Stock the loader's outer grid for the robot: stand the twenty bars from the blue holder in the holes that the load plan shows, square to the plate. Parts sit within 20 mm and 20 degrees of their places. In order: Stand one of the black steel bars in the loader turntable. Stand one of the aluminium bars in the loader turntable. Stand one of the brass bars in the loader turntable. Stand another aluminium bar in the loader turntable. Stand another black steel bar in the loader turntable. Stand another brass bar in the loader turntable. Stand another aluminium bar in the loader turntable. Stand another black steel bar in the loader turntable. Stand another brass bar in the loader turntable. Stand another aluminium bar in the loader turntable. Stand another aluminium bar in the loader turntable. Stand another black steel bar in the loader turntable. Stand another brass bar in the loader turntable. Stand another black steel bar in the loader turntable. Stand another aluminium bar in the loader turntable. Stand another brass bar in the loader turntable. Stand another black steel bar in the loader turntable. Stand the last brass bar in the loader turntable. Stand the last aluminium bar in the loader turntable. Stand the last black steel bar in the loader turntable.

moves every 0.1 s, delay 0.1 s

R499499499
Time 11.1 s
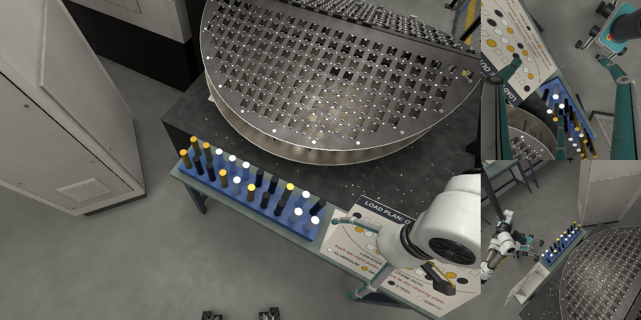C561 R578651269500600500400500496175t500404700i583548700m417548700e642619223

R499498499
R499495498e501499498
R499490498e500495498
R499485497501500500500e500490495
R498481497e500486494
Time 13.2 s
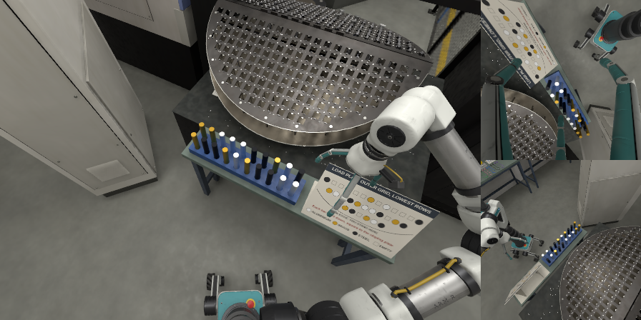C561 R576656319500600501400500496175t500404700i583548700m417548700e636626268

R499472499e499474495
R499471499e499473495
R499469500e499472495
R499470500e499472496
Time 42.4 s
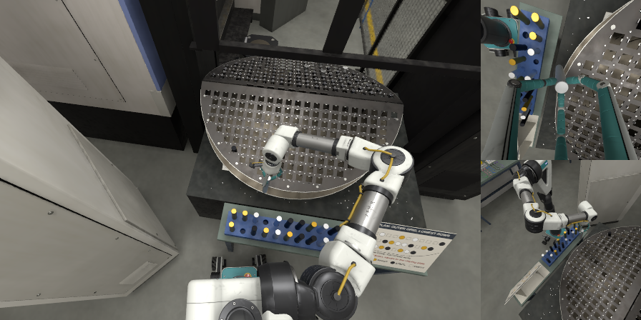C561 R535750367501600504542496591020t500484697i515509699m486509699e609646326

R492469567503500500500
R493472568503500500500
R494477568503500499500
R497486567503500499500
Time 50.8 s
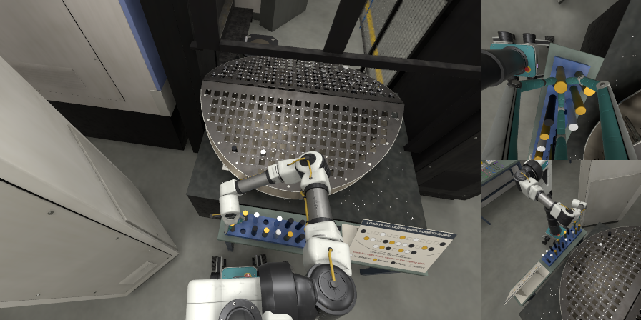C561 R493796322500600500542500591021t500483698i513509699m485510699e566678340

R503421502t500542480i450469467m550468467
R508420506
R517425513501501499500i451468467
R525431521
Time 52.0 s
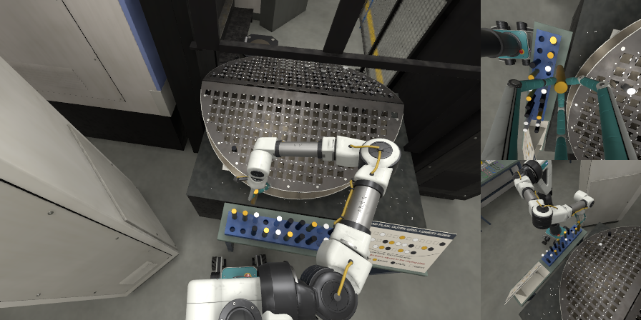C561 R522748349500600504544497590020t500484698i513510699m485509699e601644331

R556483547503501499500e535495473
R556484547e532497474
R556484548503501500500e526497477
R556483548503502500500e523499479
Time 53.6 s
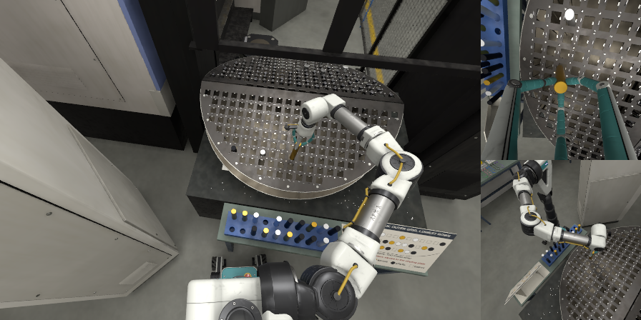C561 R574741406501600509548491588020t500483698i513509699m485509699e613646322

hold
R498496499501501500500
hold
hold
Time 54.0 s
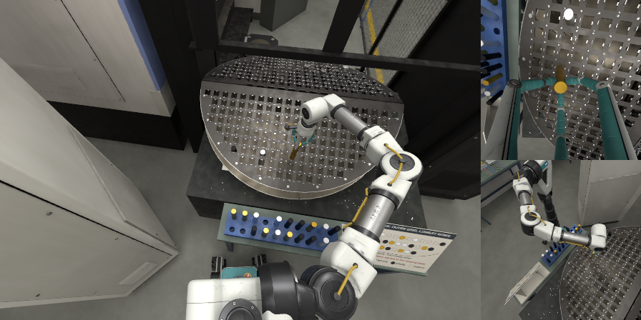C561 R574741406501599510548491587020t500483698i513509699m485509698e613646322

hold
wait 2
R498495497
hold
hold
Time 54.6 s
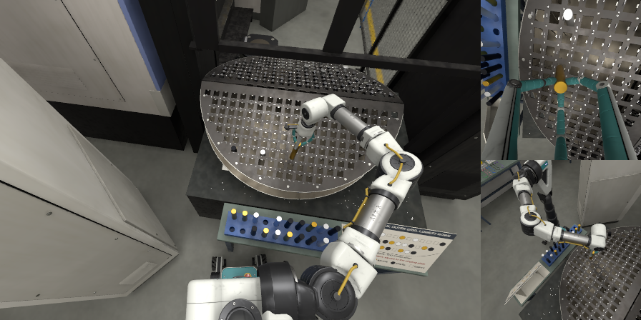C561 R574741406501599510548490587020t500483698i513509699m485509698e613646322

hold
hold
R497498500499500499500
R497500502498500499500
R496502503
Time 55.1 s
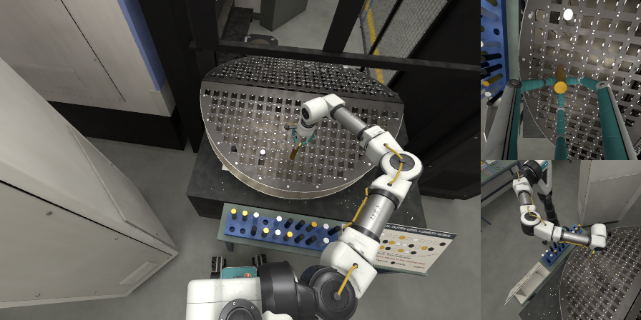C561 R573741406502600510548491587020t500483698i513509699m485509698e613646322

R498503503499500499500
R499501504t499541482i453466467m550468466
R500500505502500499500
R499504500506500498500
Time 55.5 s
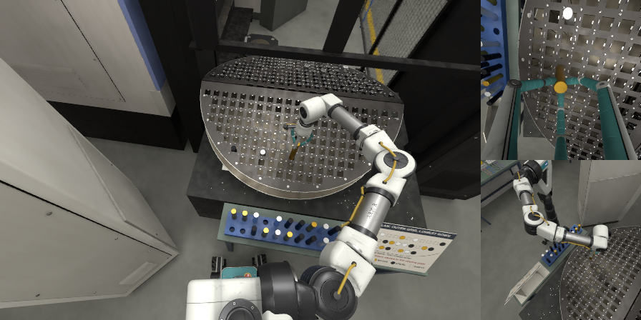C561 R573743408502600508548492587020t500483698i513509699m485509698e610648324

R498511492511500498500
R497523485515500497500e520503484
R496535482518500497500e520505483
R496546485519500497500
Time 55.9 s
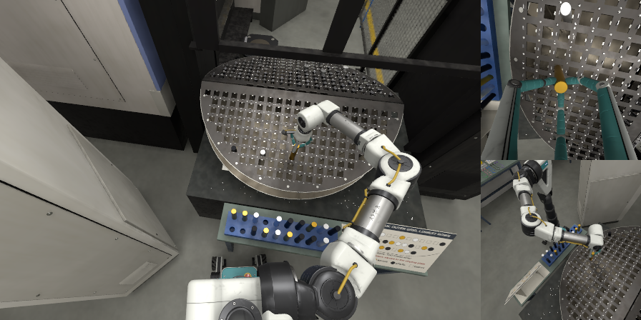C561 R573749407505598519548481586020t500483698i513509699m485509698e613648322

R496554489518499498500
R497551497513499499500
R498544503
R498533506
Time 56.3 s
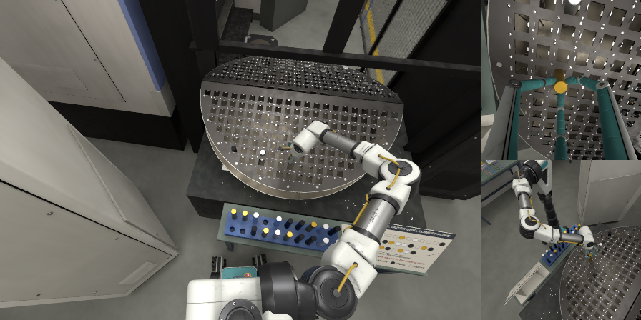C561 R573766406507593535547466581020t500483698i513509699m485509698e616653319

R499523505
R499511502
R499503500
hold
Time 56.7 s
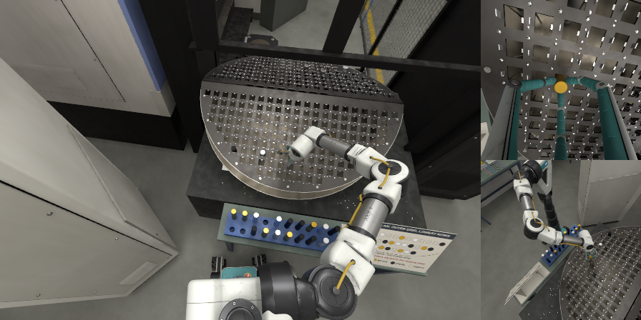C561 R573775408507593536547465581020t500483698i513509699m485509698e614658321

hold
hold
R499499499t500521493i474481487m528482487
R499500499t500501500i500500501m500500501
R499499499t500499500i501500500m499500500
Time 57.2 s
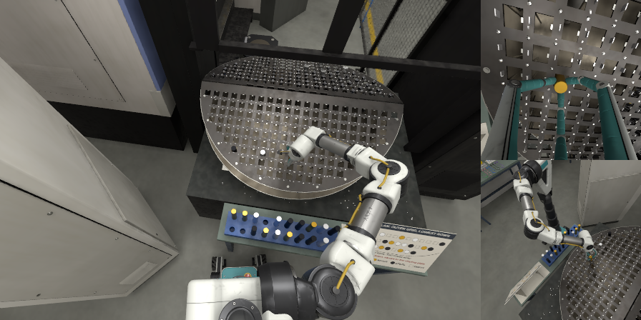C561 R573775408507593537547464581021t500482698i513509699m485509699e613659322

R499496498t500499500i501501500m499501500
R499482492t500499499i501501499m499501499
R500468484499500500500t500498499i502501499m499501499
R507465467497500500500t500492500i508504500m494504500e525479478
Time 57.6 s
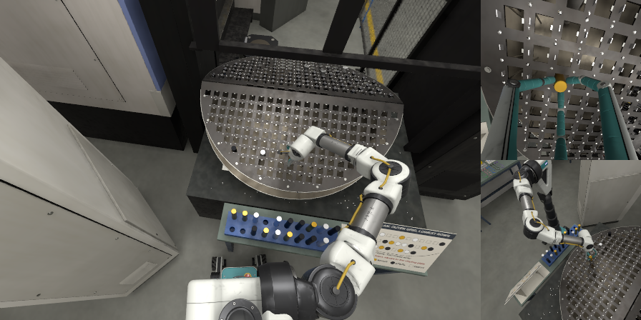C561 R573773407507593537547464581027t500479698i515510699m482510699e614658321

R515474451495499500500t500492501e532482469
R523491440493499501500t500495502i506502501e535490463
R527505436491498501500t500499501
R529514435490498502500
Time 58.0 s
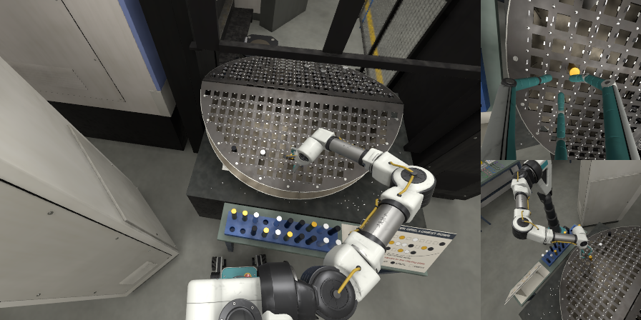C561 R578765393506594533546468583042t500472700i523514700m477514699e623652313

R530517435490498501500
R530518435491498501500
R530519435491498501500
R530520435491498502500
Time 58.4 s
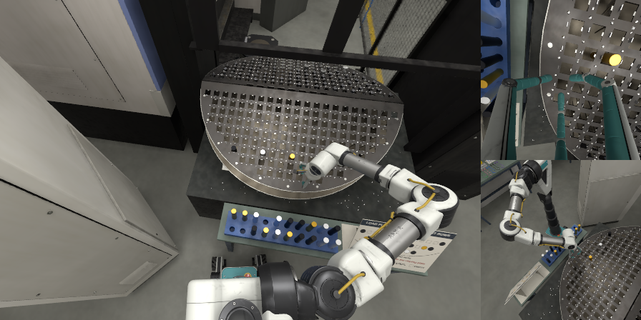C561 R588771373504597523545477587042t500472700i524514700m476514699e633653300

R530520435490499502500
R530520435490499501500
R530519435491498501500
R529521435491498501500
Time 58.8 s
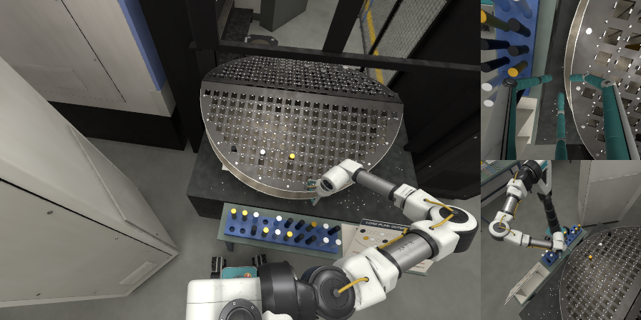C561 R598778352502599513544487589042t500472700i524514700m476514699e640655286

R529523436491498501500
R528526439491498501500
R525527444492498501500
R520526454494499501500
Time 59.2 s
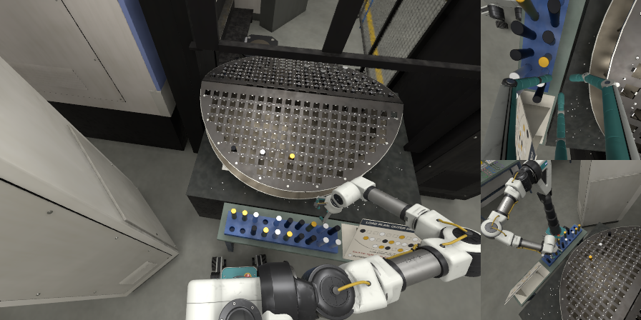C561 R607786332501600504542496591042t500472700i524514700m476514699e645657272

R514521466
R508514479
hold
hold
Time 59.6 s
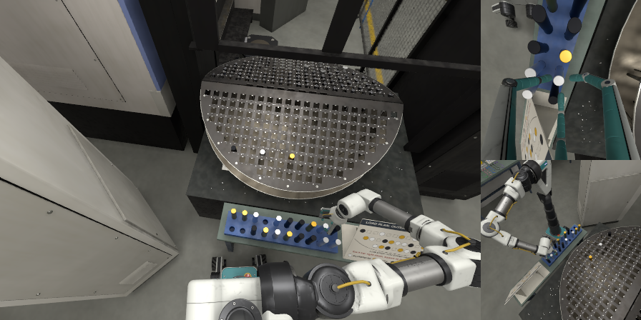C561 R611793321500600500541500591042t500472700i524514700m476514699e646659267

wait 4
R499499500
hold
hold
hold
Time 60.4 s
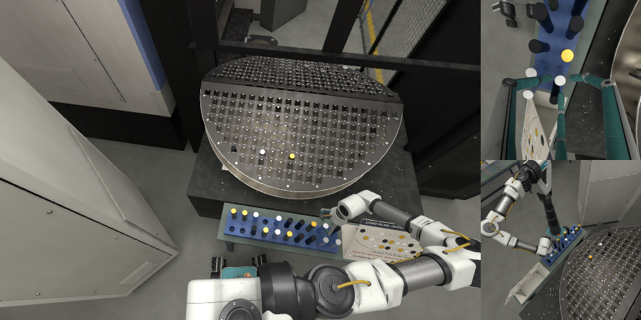C561 R612793321500600500541500591042t500472700i524514700m476514699e646659267

R499499499
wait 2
R499508499t500505500i495497500m503498501
R499517499e497507510
R499523498t500505500i495497500m504497500e496511513
R499522499t500505500i495497500m505497500
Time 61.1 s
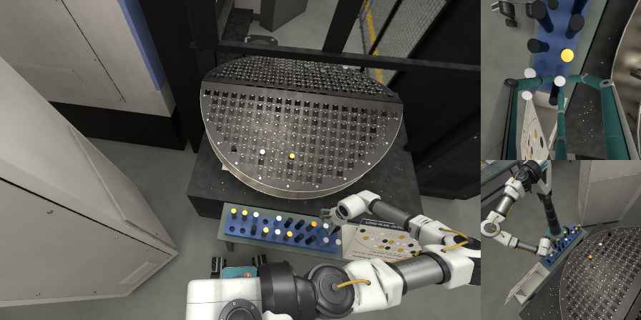C561 R612796321500600500541500591035t500476700i520512700m478513700e645659268

R499515498t500505500i495497500m505497500
Rt500505500i495497500m505497500
Rt500499500i499499500m501499500
Rt500516494i479488491m520488491
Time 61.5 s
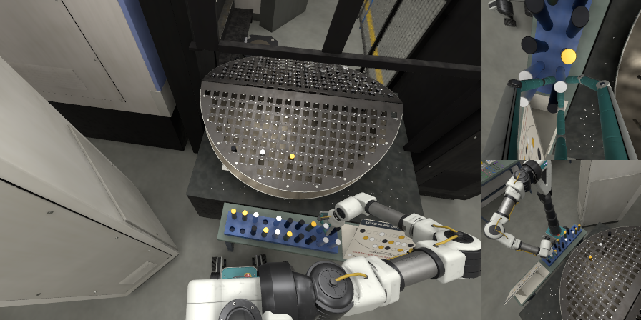C561 R612802321500600500541500591025t500481700i516509700m483510700e644662271

Rt500533486i460477478m539477479
Rt500545478i447470465m553470466
Rt500543479m552470467
Rt500541480i449470466m551468466
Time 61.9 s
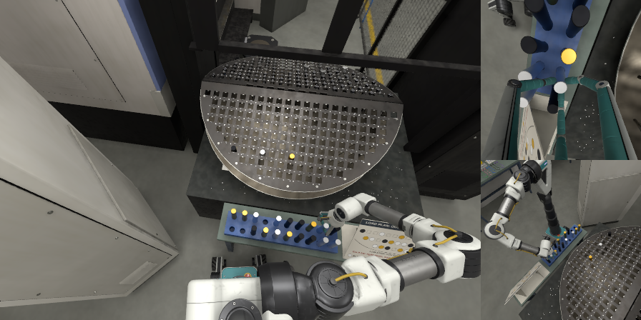C561 R612802321500600500541500591021t500483698i513508699m485510699e644662271

R498495499t500540481
R498480499
R499461499
R499442499
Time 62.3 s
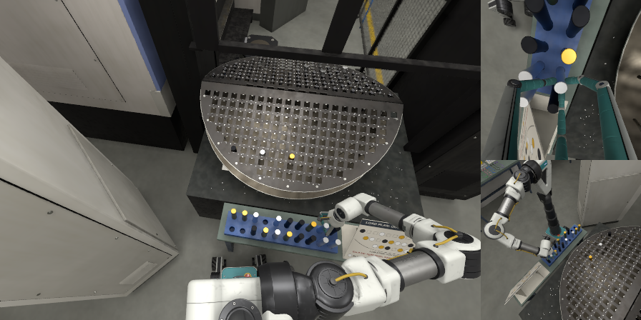C561 R612801321500600500541500591020t500484698i513508699m485511699e644662270

R498430500
R496427507500501500500
R495428516500502500500m550466466
R492434530501503500500
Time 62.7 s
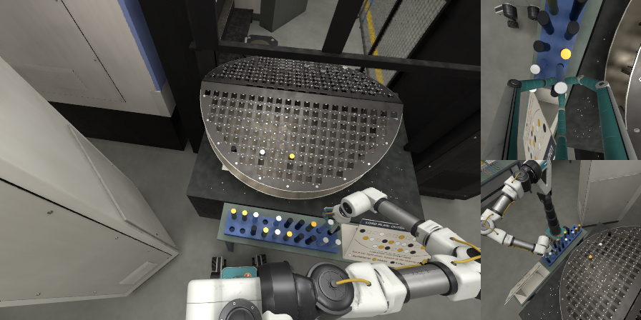C561 R612782322500600500541500591020t500484698i513508699m485511699e647657259

R489440541501505500500
R487448551502505499500
R486454558502506499500
R485460562502506499500
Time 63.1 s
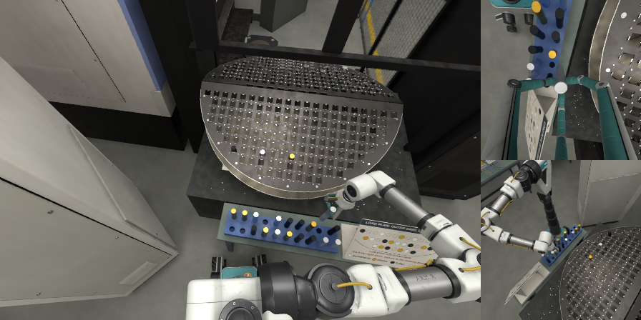C561 R609763333500600502545498589020t500484698i513508699m485510699e647655260

R484464564502506500500e490497551
R483467565503506500500e488493553
R483468567503505499500e484492553
R484468567503505499500
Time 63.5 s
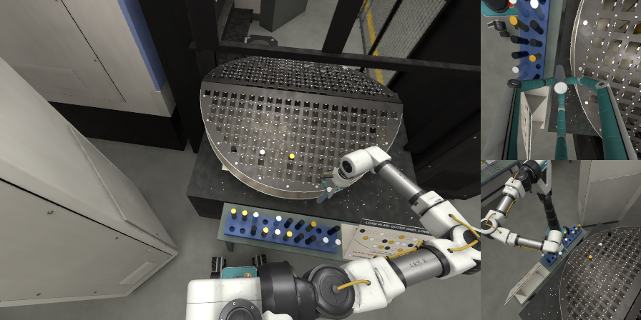C561 R605752353500600503551497586020t500484698i513508699m485510699e644655275

R484469567503505499500
R485471567503506499500
R487476568503506499500i449471466m550465466
R491485568503505499500
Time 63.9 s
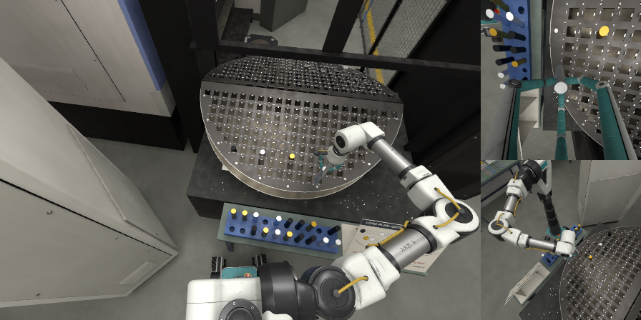C561 R600742375502600506556494583020t500484698i513508699m485510699e637652292

R496494565503504500500
R500501554
R502504540502502500500e477503531
R502503523
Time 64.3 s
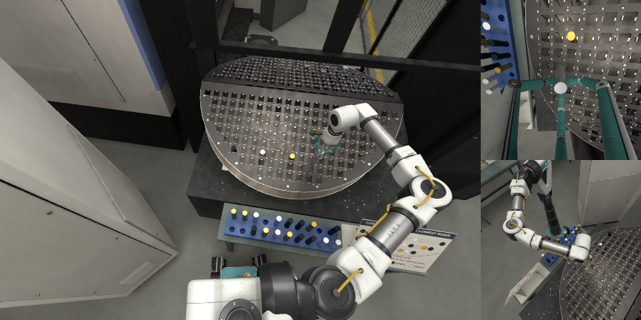C561 R599739396502600508560493580020t500484698i513509699m485510699e628652307

R501500511
hold
hold
hold
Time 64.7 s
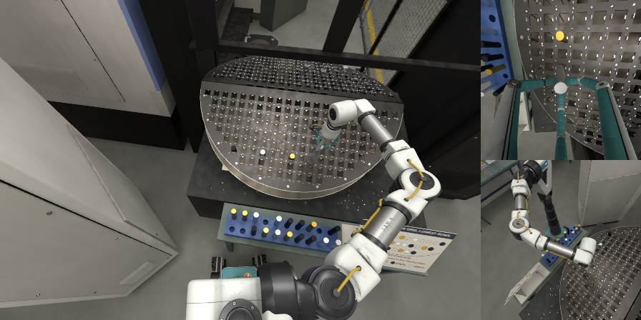C561 R600741402502600508561492579020t500484698i513509699m484510699e624652311

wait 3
Rt500540482i450470467
R499498498
hold
hold
R498501499499500498500
R497504501498500497500
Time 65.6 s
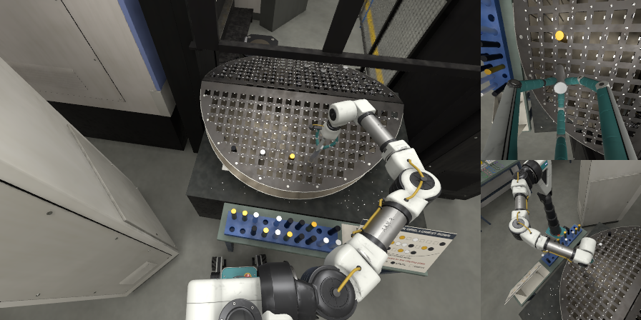C561 R600741402502600509561492579020t500484698i513508699m485510699e624652311

R497506502
R497506503
R500503505
R500502506502500500500
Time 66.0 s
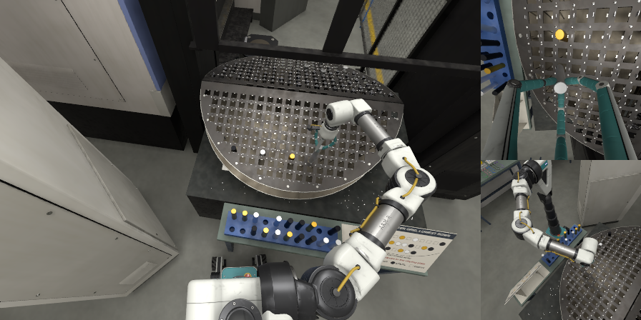C561 R600743403505600507560492579020t500484698i513508699m485510699e622653313

R499505501506500499500
R498512493510500498500
R497525485514500497500
R497537482516500497500
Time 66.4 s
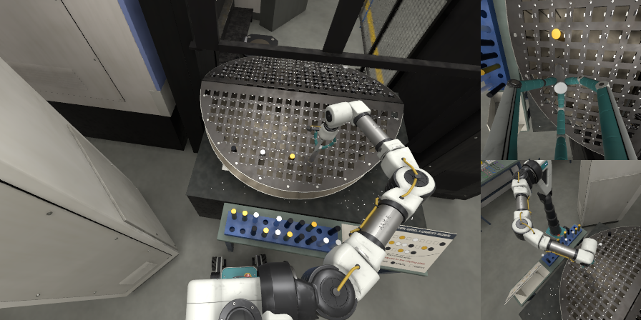C561 R600746404505599511560488579020t500484698i513508699m484510699e623654312

R496548485517500498500
R496554491516500498500
R496553498512500499500
R498546504
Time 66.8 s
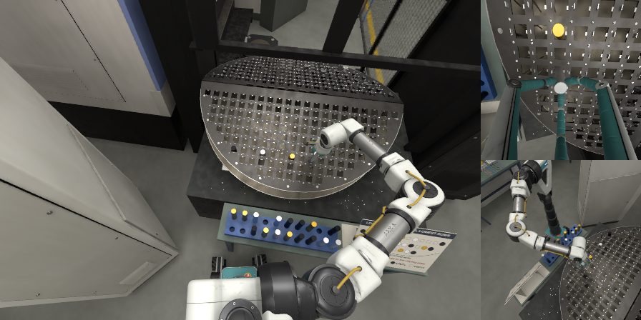C561 R600759402509596528560473575020t500483698i512508699m484509699e629658305

R499535506
R499524505
R499513503t500539483i450469467m551465465
hold
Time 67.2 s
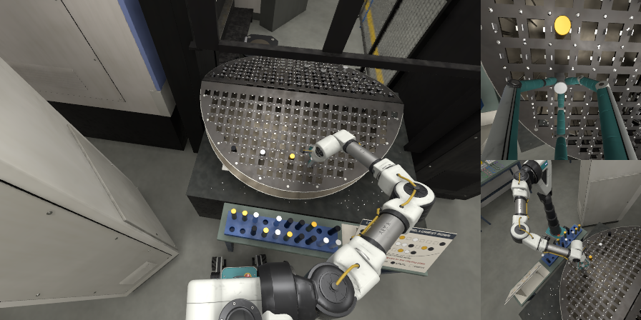C561 R599773403509594533560468574020t500484698i512508699m484509699e627664307

R499501499
hold
hold
R499500499t500530488i461476477m540473476
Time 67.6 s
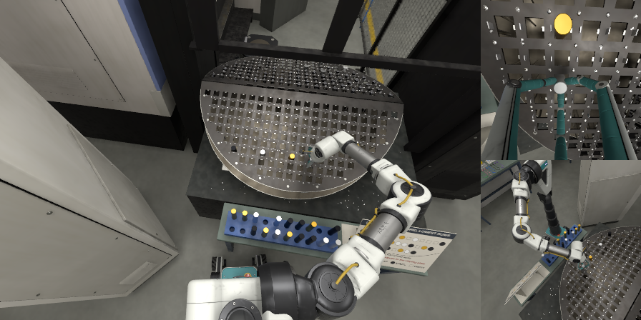C561 R600775404509594534560468574020t500483698i512508699m484509699e626665308

Rt500511497i486491495m515490495
Rt500499500i501500500m500500501
R499497497t500499500i501501500m499500500
R498482492499500500500t500499500i501501500m499501500
R498467483t500498500i501500500m499500500e512483487
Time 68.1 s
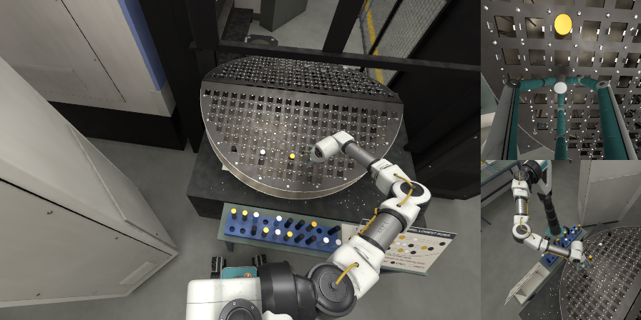C561 R600775404509594534560468574025t500481698i515509699m482510700e627665308

R497464465497498500500t500494500i505502499m495502499
R496473447495497500500t500492501i509504500m494503500
R495491434493496501500t500495501i508504500m495503500
R495504429492495501500t500497501
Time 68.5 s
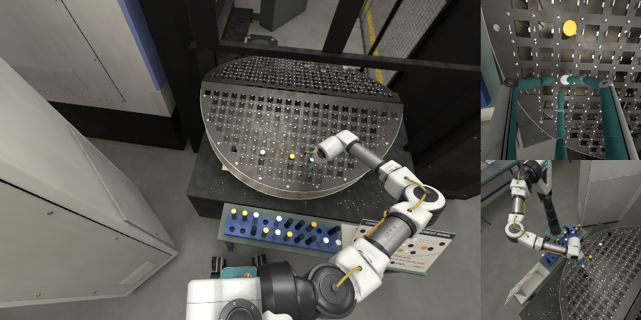C561 R599766396508594532559470575036t500475698i520512699m478512699e632660301

R495513427492495501500
R496517427492495501500
R496519427491495501500
R496519427491495502500
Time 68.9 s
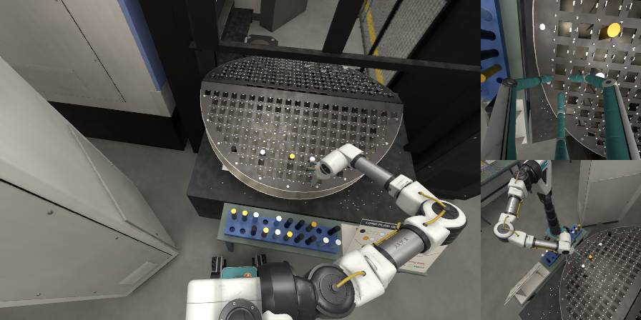C561 R598769373506597525555476580043t500472699i524514699m476514700e638659289

R495519427491494502500
R496519426491494501500
R495520426491494501500
R495520426491495501500
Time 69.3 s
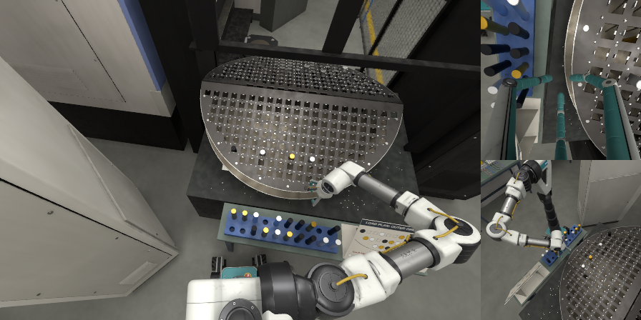C561 R597776350503599516550485585043t500472699i524514699m476514700e643660278

R495521428492495501500
R496522429492495501500
R496526431492495501500
R496528436492496501500
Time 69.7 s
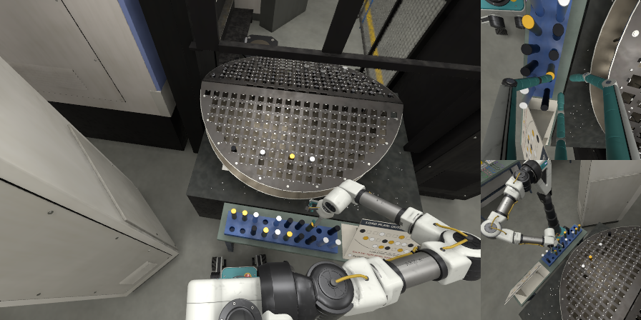C561 R595783327502600507545493589043t500472699i524514699m476514700e645660269

R496526448494497501500
R497522462
R498514477
R498507488
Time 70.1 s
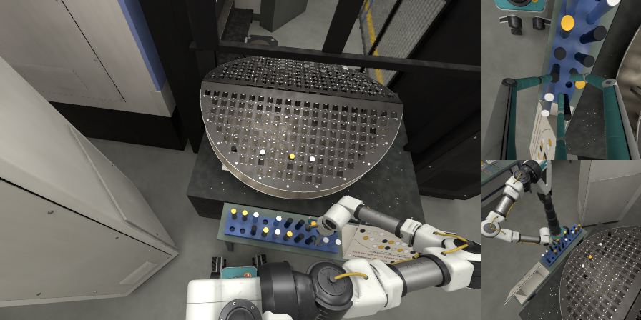C561 R595792309501600500542499591043t500472699i524514699m476514700e646661266

hold
hold
hold
hold
hold
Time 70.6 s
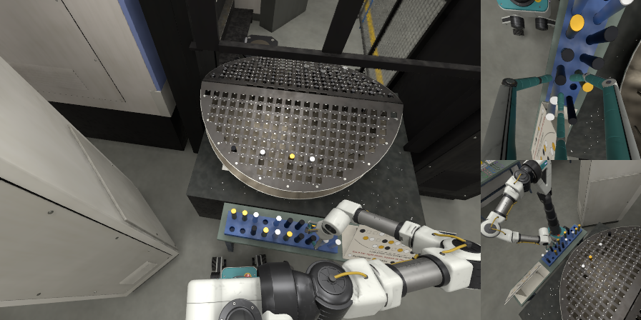C561 R595794306501600500541500591043t500472699i524514699m476514700e646661266

hold
R499499500
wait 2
R499509500t500505500i496498500m505498500
R499518500e497506514
R499523500t500505500i496498500m505497500e496507518
R499522501t500505500i496498500m504497500
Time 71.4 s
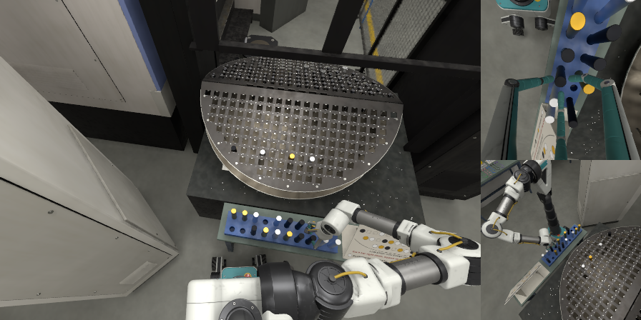C561 R595797306500600499541500591034t500477699i521512699m480512700e645662268

R499515499t500505500i497498500m504497500
Rt500499500i497498500m504497500
Ri497498500m505497500
R499500499i496498500m501500500
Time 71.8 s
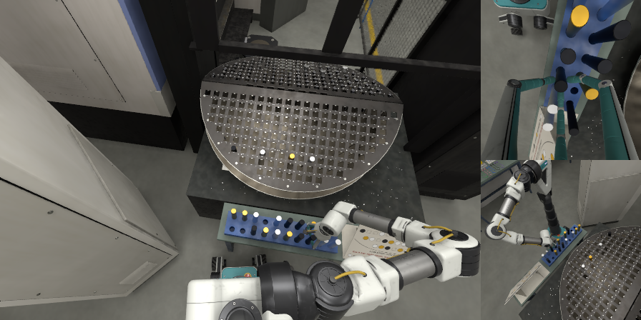C561 R595802306500600500541500591027t500479700i517510699m484508700e644664272

Ri497498501
Rt500501500i500499500m502499499
Rt500516495i482489493m521488492
Rt500527490i469482485m534481484
R499496499t500532487i462478480m539477479
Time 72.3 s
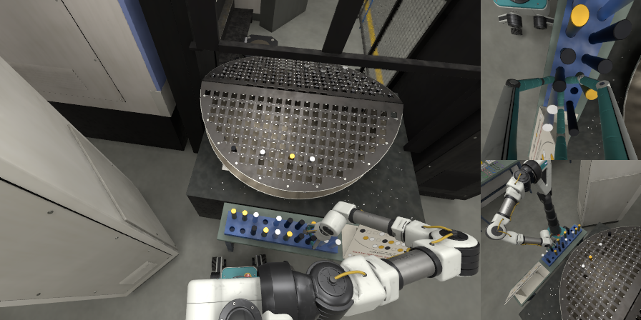C561 R595802307501600500541500591022t500479699i514508699m487508699e644664273

R499481499i462477479m539476478
R499462499t500533486i460475476m541474475
R498443499t500537484i455472472m545472471
R498429499500500501500t500541481i451470467m549469466
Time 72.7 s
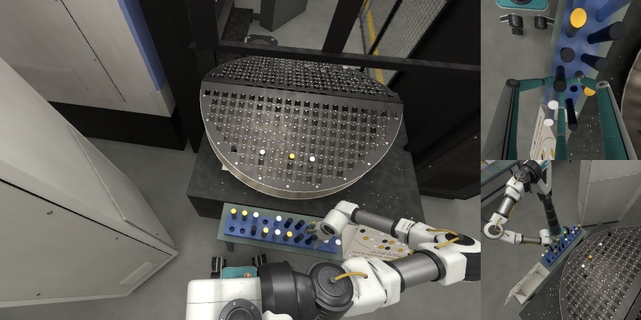C561 R595797306501600500541500591020t500480698i513509699m488508699e644663269

R499424501497501503500i451469467m550468466
R502423505493502505500
R507425510491505506500
R511427516492507506500e500493472
